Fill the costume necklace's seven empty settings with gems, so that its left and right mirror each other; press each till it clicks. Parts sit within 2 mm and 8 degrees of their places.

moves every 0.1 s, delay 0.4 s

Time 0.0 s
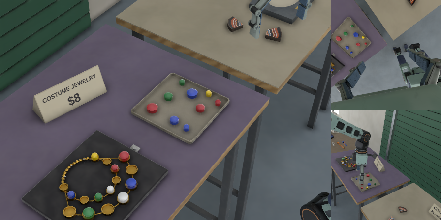C545 R568699524499600500584500554138e645597497

hold
B500501500
B500504500
B499508500
B499512500
B498516500
B498519500
B498522500
B498526500
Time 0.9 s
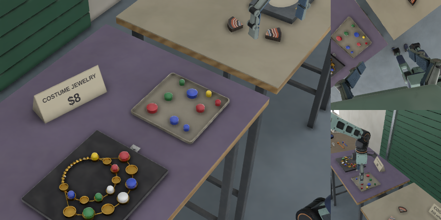C545 R566699523499600500584500554138e643597495

B498528500
B497531500
B497533500
B497535500
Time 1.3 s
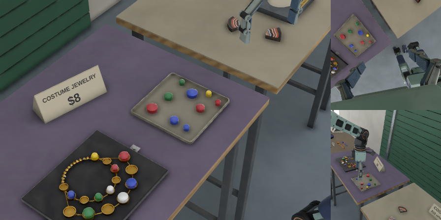C545 R559699518499600500584500554138e635597489

B497536500
B496537500
B496537500
B497537500
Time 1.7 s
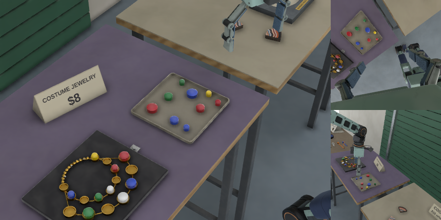C545 R548699509499600500584500554138e624597481

B497538500
B497537501
B497537501
B497535500
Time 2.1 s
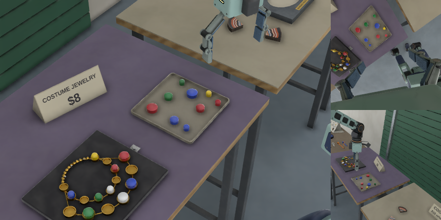C545 R535699499499600500584500554138e611597470

B497533500
B497531500
B497528500
B497526500
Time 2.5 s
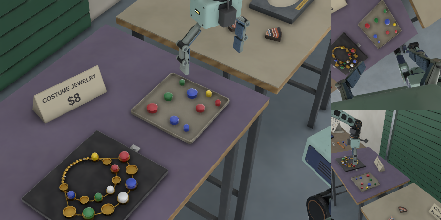C545 R522699489499600500584500554138e598597460

B498522500
B499519500
B499516500
B499513500
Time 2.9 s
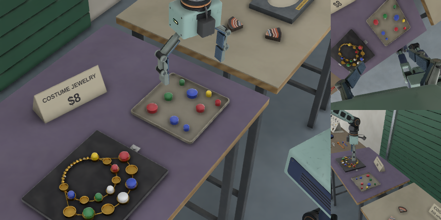C545 R510699480500600500584500554138e588597452

B499509500
hold
hold
hold
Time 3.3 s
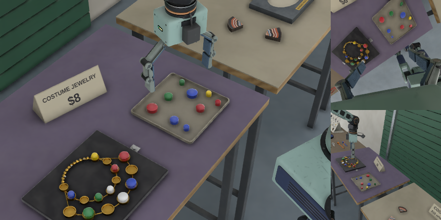C545 R505699476500600500584500554138e582597448

R504504505500498500460
R509509512500495500460
R517516522500494500460
R523522530500494500460
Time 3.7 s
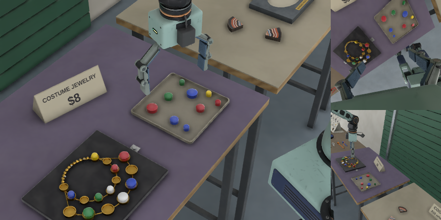C545 R504699475499600500584500554138e581597448

R526526534500494500460
R527528536500493500460
R527529535500493500460
R528531535500493500460
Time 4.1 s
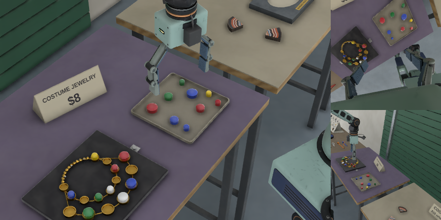C545 R509704482500600500580500560111e582597449

R527531535501492500466
R526531534501492500500
R524533530501493500500
R521534527501494499500
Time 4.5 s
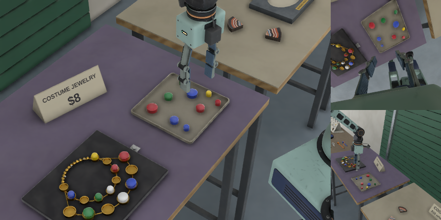C545 R520717498500600499573501568052e578598455

R514529518500494499500
R507521510500495500500
R503510504501497500500
R501503500
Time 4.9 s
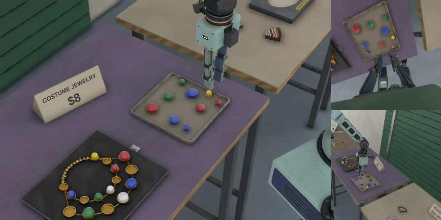C545 R531732512500600500565501576026e571602464

R500500499
hold
hold
hold
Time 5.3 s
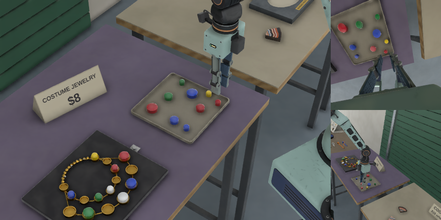C545 R534739516500600500560500580026e568605468

hold
hold
R499500499
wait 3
R500507501
R500515502
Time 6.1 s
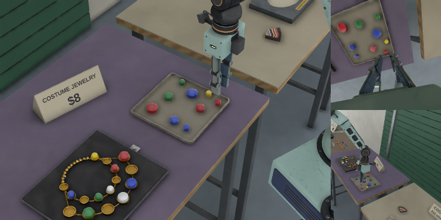C545 R534739516500600500560500580026e568605468

R499522502
R499525501
R500520500
R501513500
